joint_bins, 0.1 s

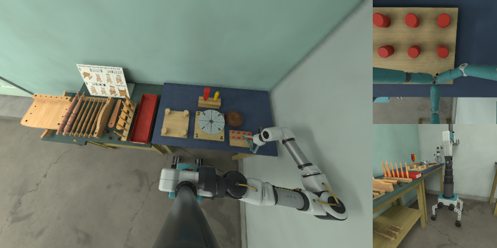R joints 86 100 -98 114 -95 77 -46, 321 -472 860, 0 0 -100, -49 -87 0, 8, tips 0 -10 167, 9 5 167, -9 6 167. Torso joints 349. Base. Camera 63 -6 1848, 36 4 -93, 11 -99 -1

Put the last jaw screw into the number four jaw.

129 122 132 132 129 133 138 7 128 128 128 128 128 128 128 128 128 128 128 128 128
